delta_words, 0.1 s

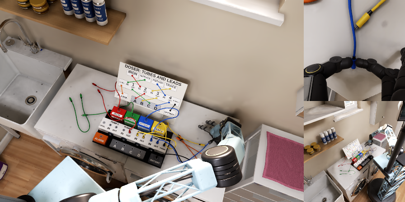R 465 1387 490, -1 99 10, -54 -9 83, 4, tips 0 -16 158, 30 113 166, 0 12 160, -30 112 166. Base. Camera 1401, 4 88 48, 100 -5 0

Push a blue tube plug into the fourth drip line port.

R up 11 close 4t500507497i500498501m500490495r500498501 B500500500
